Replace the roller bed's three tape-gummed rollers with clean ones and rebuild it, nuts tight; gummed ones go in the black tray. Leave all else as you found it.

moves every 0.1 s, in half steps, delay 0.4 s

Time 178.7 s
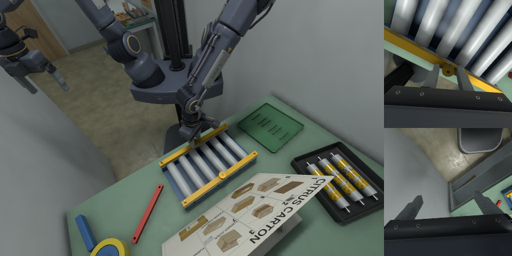C551 R370585370500600500600500498110e391506443 L491647350500600500455500411036e535529376

L500498502500398500500
L502500502500396500500
L502500502500396500500
L500498502500398500500
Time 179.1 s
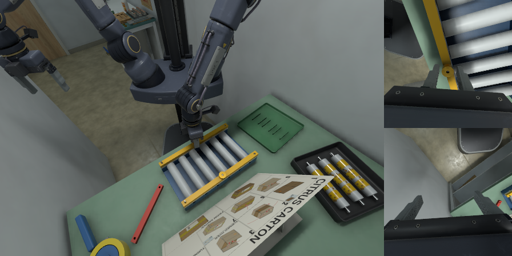C551 R370585370500600500600500498110e391506443 L491647350500600500522500403036e527525378

L500498502500400500500
L502500502500398500500
L502500502500396500500
L502498502500398500500
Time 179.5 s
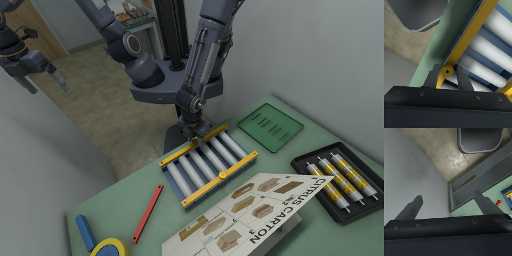C551 R370585370500600500600500498110e391506443 L490647350500600500589500455036e519522381

L500498502500398500500
L500500502500398500500
L502500502500396500500e466500511
L502498502500400500500
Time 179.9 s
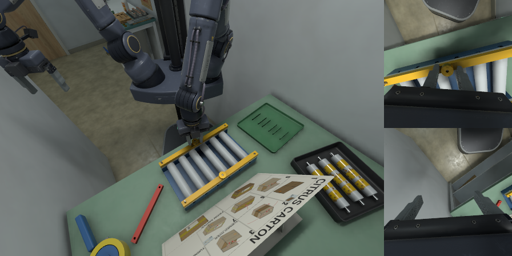C551 R370585370500600500600500498110e391506443 L490647350500600500595500531036e511521384

L502498502500398500500
L500498502500398500500
L502500502500398500500
L502500502498398500500
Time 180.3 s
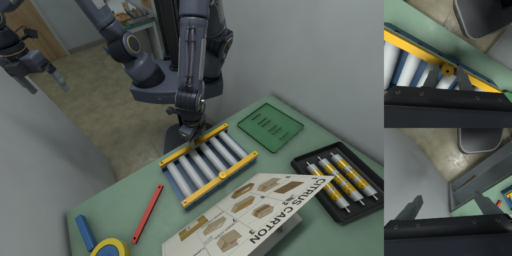C551 R370585370500600500600500498110e391506443 L490647350500600500545500589036e502520386

L502500502500400500500
L502498502500426500500
L500498500500468500500
L502500502500494500500
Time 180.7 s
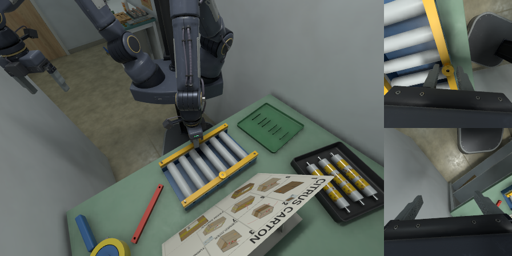C551 R370585370500600500600500498110e391506443 L490647350500600500468500595036e493521390

hold
L502498502500500500464
hold
hold
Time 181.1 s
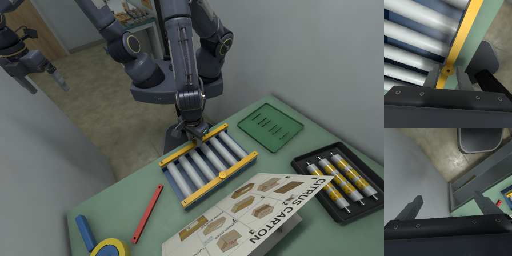C551 R370585370500600500600500498110e391506443 L490647350500600500425500566036e487523392

hold
hold
hold
hold
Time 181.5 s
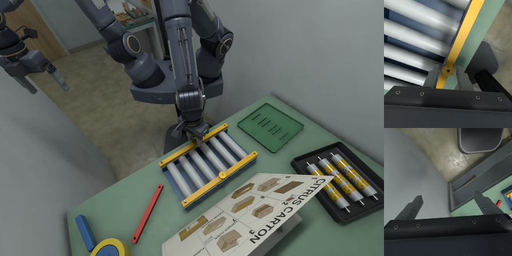C551 R370585370500600500600500498110e391506443 L490647350500600500424500565036e487523392

L502500502498528500500
L502500502498570500500
L502500502500596500500
L502500502500602500500
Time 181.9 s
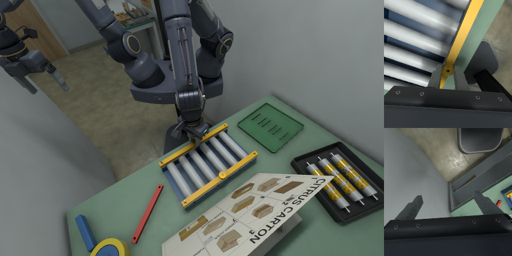C551 R370585370500600500600500498110e391506443 L490647350500600500424500566025e487523392

L502500502500602500500
L502500502500604500500e547496483
L502500502500602500500
L502500502500600500500
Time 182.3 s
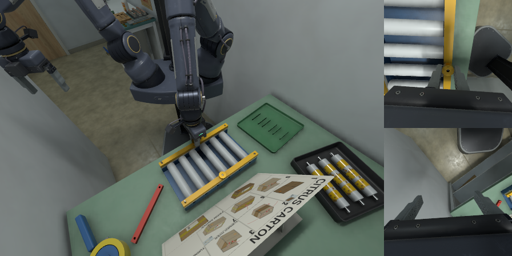C551 R370585370500600500600500498110e391506443 L490647350500600500460500592025e492521390

L502500502500602500500
L502500502500604500500
L502500504500604500500
L502500504500602500500
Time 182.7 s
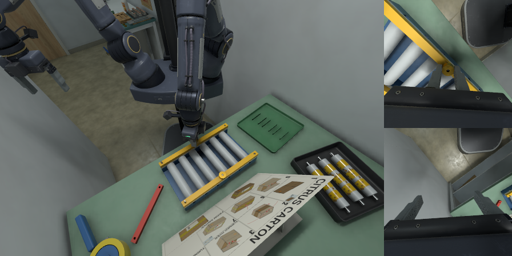C551 R370585370500600500600500498110e391506443 L490647350500600500537500593025e502520387

L502500504500602500500
L502500504500602500500
L504500504502602500500
L504500504502602500500
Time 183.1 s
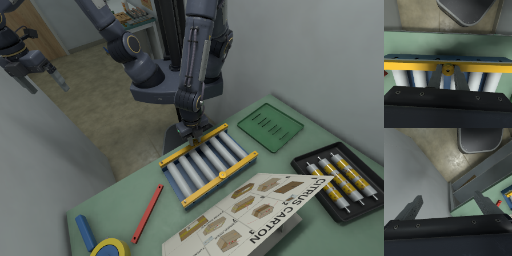C551 R370585370500600500600500498110e391506443 L490647350500600500587500549025e510521384

L504500504500604500500
L504500504500602500500
L504500504502602500500
L504500504502600500500
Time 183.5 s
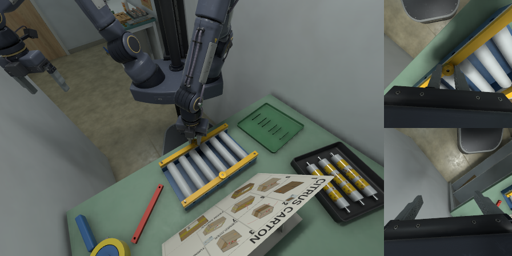C551 R370585370500600500600500498110e392506443 L490647350500600500593500464025e518522381

L504500502500602500500
L504500502500604500500
L504502502500600500500
L504502502500600500500
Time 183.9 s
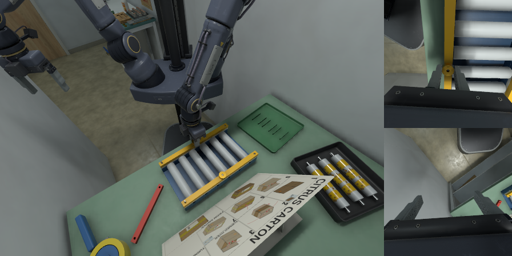C551 R370585370500600500600500498110e392506443 L490647350500600500548500412025e526525378

L504502502500602500500
L504502502500600500500
L504502502500600500500
L504502502500602500500
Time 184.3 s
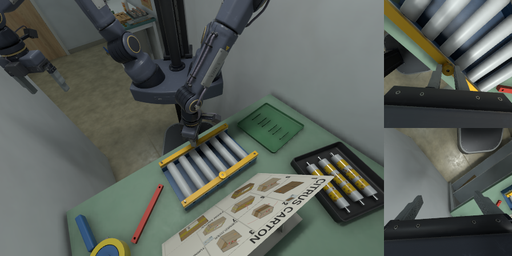C551 R370585370500600500600500498110e391506443 L490647350500600500463500407025e534529376

L504502502500574500500
L504502500500532500500
hold
hold
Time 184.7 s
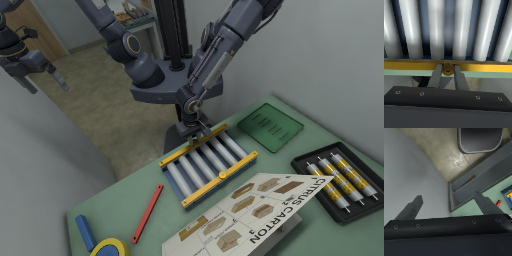C551 R370585370500600500600500498110e391506443 L490647350500600500408500461025e540533374

L502500502500500500500
hold
hold
hold
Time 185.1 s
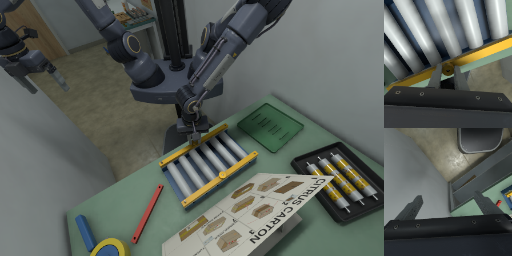C551 R370585370500600500600500498110e391506443 L490647350500600500400500494025e543535373

L502498502500500500500
hold
hold
hold
L502498502500500500511
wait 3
L500500502500498500500
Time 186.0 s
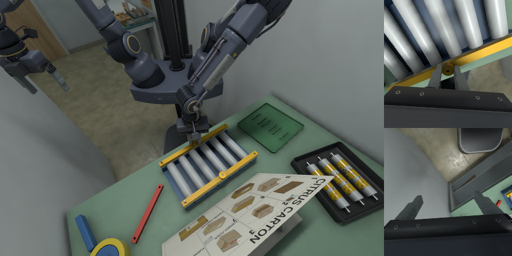C551 R370585370500600500600500498110e392506443 L490647350500600500400500495025e543535373

L500500502500466500500
L502500500500424500500
L502500500500402500500
L502500502500396500500
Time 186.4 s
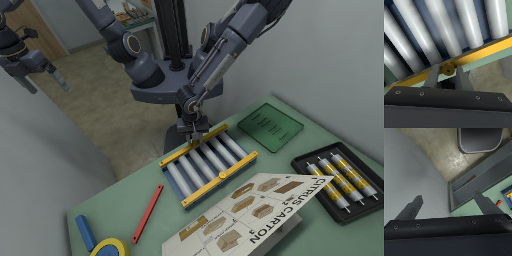C551 R370585370500600500600500498110e391506443 L490647350500600500400500495036e543535373

L500500502500396498500
L500498502500396498500
L500498502500398500500
L502500502500398500500
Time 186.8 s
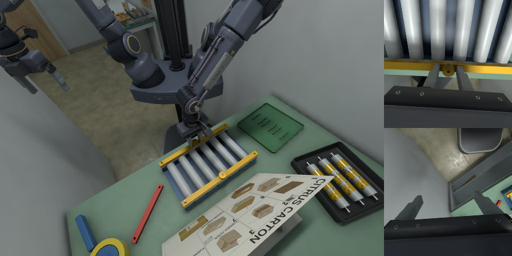C551 R370585370500600500600500498110e391506443 L491648350500600500419500442036e539532374

L502500502500398500500
L500498502498398500500
L502498502500396500500
L502498502500398500500
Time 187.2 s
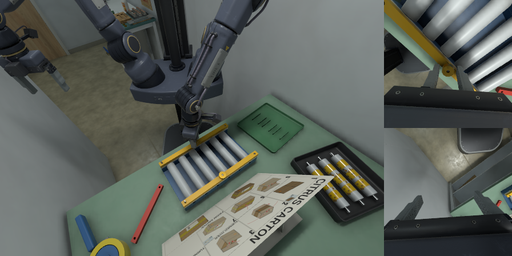C551 R370585370500600500600500498110e391506443 L490647350500600500474500403036e532528376

L500498502500398500500
L500498502500398500500
L502500502500400500500
L502500502500398500500
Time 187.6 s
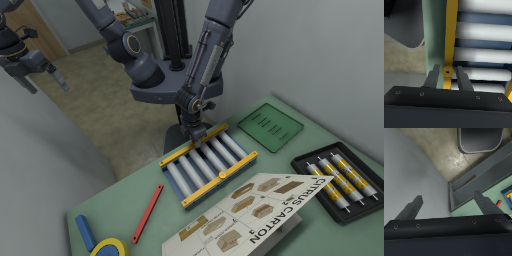C551 R370585370500600500600500498110e392506443 L491648350500600500559500419036e525525379

L500500502500398500500
L500498502500398500500
L502498502500398500500
L502498502500398500500
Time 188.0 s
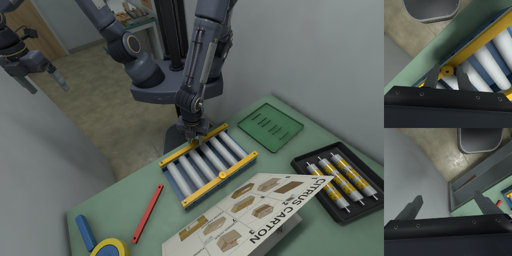C551 R370585370500600500600500498110e391506443 L490648350500600500599500485036e516522382

L502500502500398500500
L502500502500398500500e466500511
L500498500500398500500
L502498502500400500500
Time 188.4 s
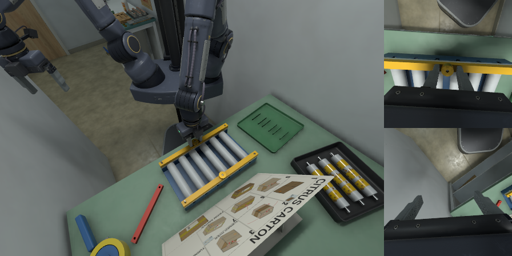C551 R370585370500600500600500498110e391506443 L490647350500600500586500551036e508521385

L502500502498398500500
L502500502500398500500
L502500502500400500500
L502498502500400500500
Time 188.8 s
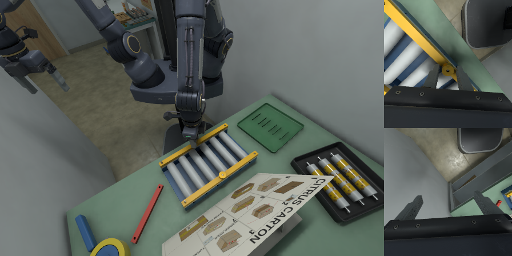C551 R370585370500600500600500498110e391506443 L490647350500600500525500597036e500521387

L500498502500430500500
L500500502500472500500
L502500502
hold
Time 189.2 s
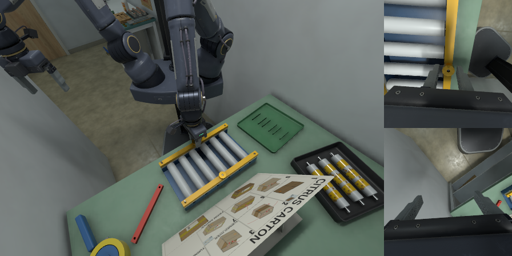C551 R370585370500600500600500498110e391506443 L491648350500600500441500581036e490522391

L502498502500500500464
hold
hold
hold
hold
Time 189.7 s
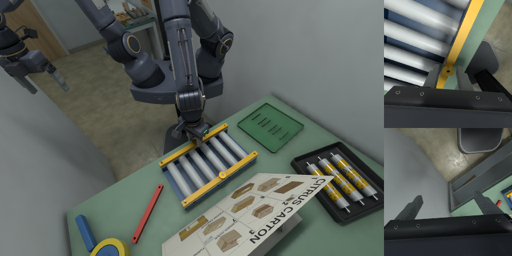C551 R370585370500600500600500498110e391506443 L490648350500600500425500566036e486523392

hold
L502500500498502500500
L502500500498532500500
L502500502500574500500
L502500502500596500500
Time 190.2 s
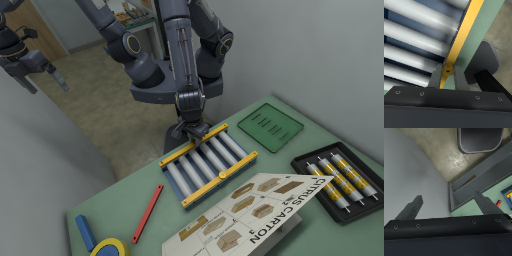C551 R370585370500600500600500498110e391506443 L490647350500600500425500566024e486523392

L502500502500604500500
L502500502500602500500e549494482
L502500502500602500500
L502500502500604500500
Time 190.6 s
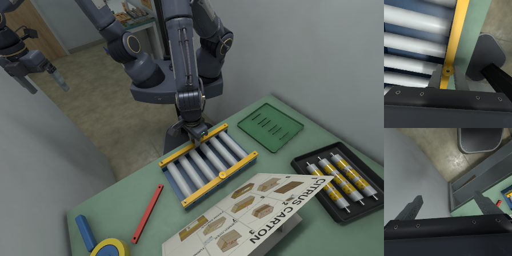C551 R370585370500600500600500498110e391506443 L490647350500600500444500583024e489522391

L502500502500600500500
L502500502500602502500
L502500504500604502500
L502498504500604500500
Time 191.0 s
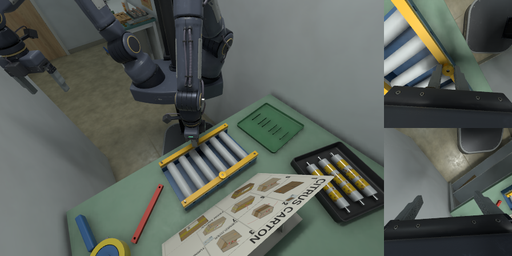C551 R370585370500600500600500498110e391506443 L490648350500600500521500598024e499521388

L502498504500602500500
L502498504502600500500
L502498504502604500500
L504498504500604500500
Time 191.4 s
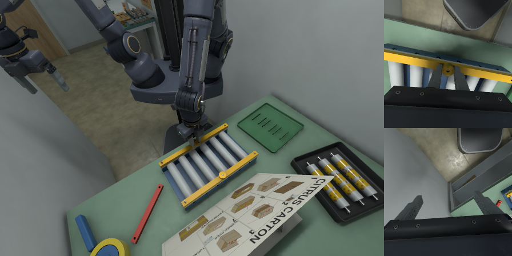C551 R370585370500600500600500498110e391506443 L490648350500600500584500555024e508521385

L504498504500604500500
L504498504500602500500
L504498504500602500500
L504498504500602498500
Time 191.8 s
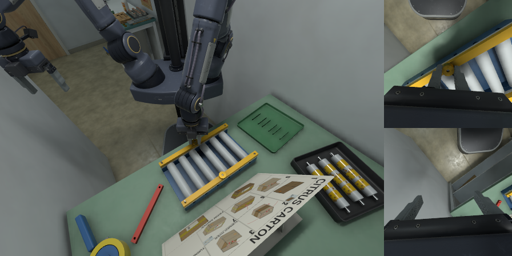C551 R370585370500600500600500498110e392506443 L490648350500600500600500490024e516522382

L504498504500602498500
L504498502500600500500
L504498502500602500500
L504498502500602498500
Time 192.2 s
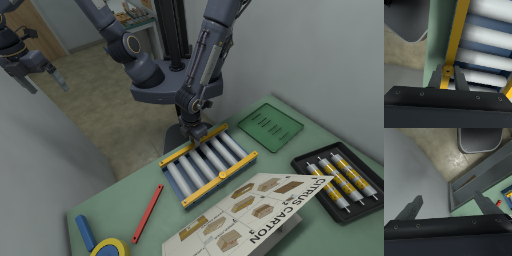C551 R370585370500600500600500498110e392506443 L490648350499600500555500416024e525525379

L504498502500602498500
L504498502500602500500
L504498502500602500500
L504498502500604500500
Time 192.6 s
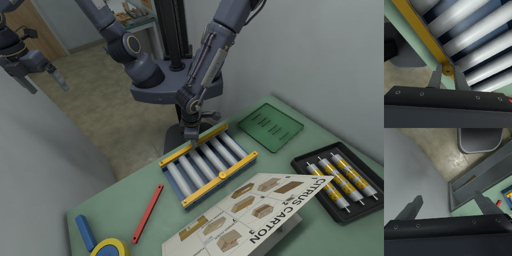C551 R370585370500600500600500498110e392506443 L490648350499600500489500401024e532528377

L504498502500602500500
L504498500500570500500
L504498500500528500500
hold
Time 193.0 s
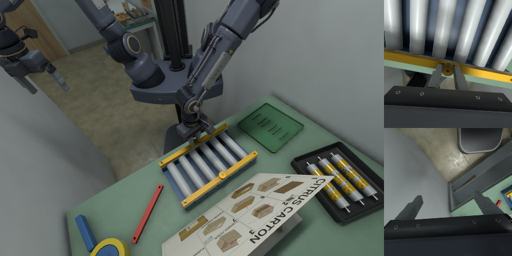C551 R370585370500600500600500498110e392506443 L490648350500600500417500445024e538532374

hold
L502500502500500500500
hold
hold
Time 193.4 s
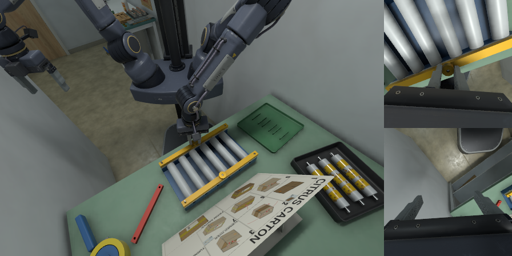C551 R370585370500600500600500498110e392506443 L490648350500600500400500494024e542535373

hold
L502498502500500500500
hold
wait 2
L502498502500500500512
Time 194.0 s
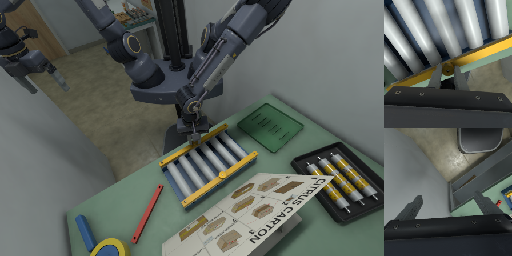C551 R370585370500600500600500498110e391506443 L490648350500600500400500495024e542535373

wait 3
L500500502500496500500
L500500502500462500500
L502498500500420500500
L502496500500400500500
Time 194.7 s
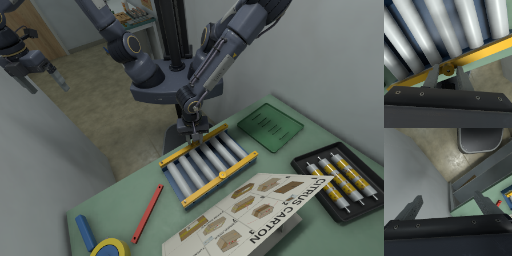C551 R370585370500600500600500498110e392506443 L490648350500600500400500495036e542535373

L502498502500398498500
L500500502500396498500
L500498502498398500500
L502498502498398500500
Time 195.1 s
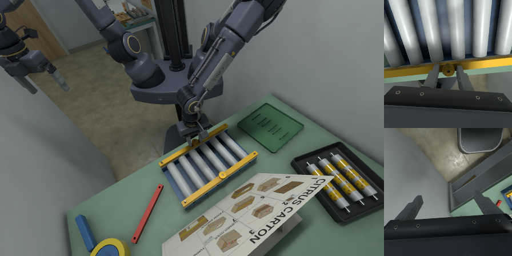C551 R370585370500600500600500498110e392506443 L491648350500600500410500457036e540533374

L502498502500396500500
L500500502500396500500
L500500502500398500500
L500498502500400500500
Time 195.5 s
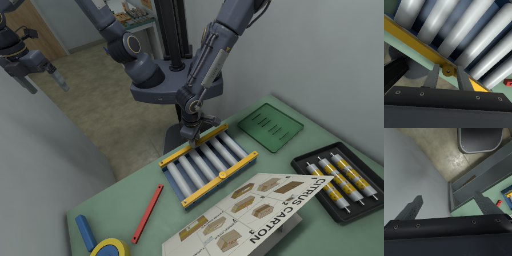C551 R370585370500600500600500498110e392506443 L490647350500600500467500406036e533529376

L502498502500396500500
L502498502500398500500
L502498502500398500500
L500500500500398500500
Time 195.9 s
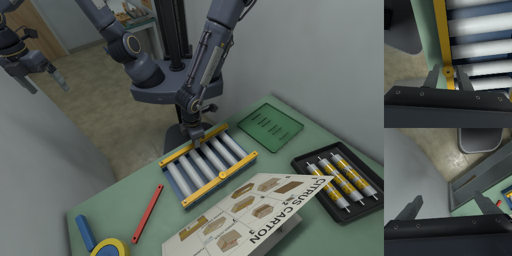C551 R370585370500600500600500498110e392506443 L490648350500600500534500406036e526525378

L500500502500400500500
L502498502500398500500
L502498502500396500500
L502500502500396500500
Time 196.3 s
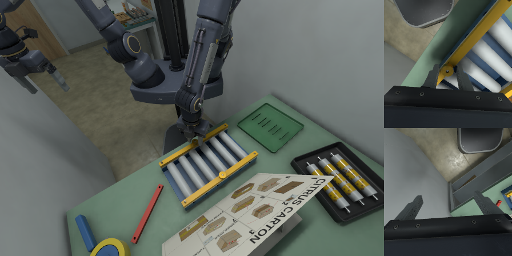C551 R370585370500600500600500498110e392506443 L490647350500600500594500467036e518522381

L500500502498400500500
L500498502498396500500
L502498502500396500500
L502500502500400500500
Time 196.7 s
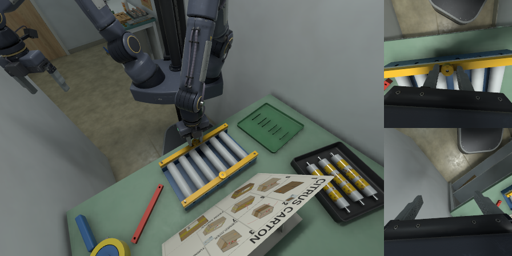C551 R370585370500600500600500498110e392506443 L490648350500600501590500543036e510521384

L502500502500400500500e466504511
L502498502500396500500
L502498502500398500500
L500500502500400500500
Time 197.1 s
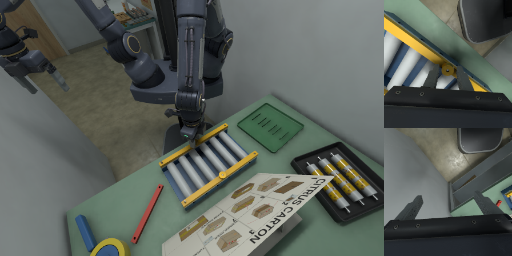C551 R370585370500600500600500498110e391506443 L490647350500600500541500591036e501521387

L500500502500400500500
L502498500498432500500
L502498502498474500500
L502500502500496500500
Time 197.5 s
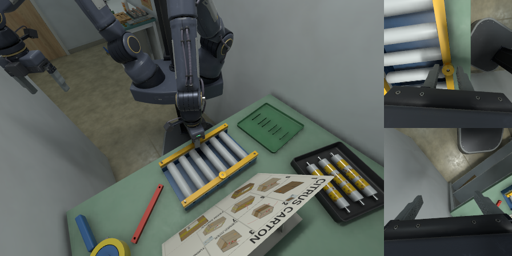C551 R370585370500600500600500498110e392506443 L491647350500600500466500594036e492522390

hold
L502498502500502500464
L502498502
hold
